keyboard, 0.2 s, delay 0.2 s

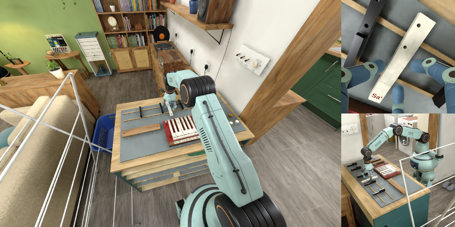R -4 640 632, 0 100 0, 97 0 25, 41, tips 0 -29 147, 25 14 146, -25 14 147. Base. Head -14 49. Camera 687, 0 75 66, 100 0 0

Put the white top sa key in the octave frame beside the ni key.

> f1 x1
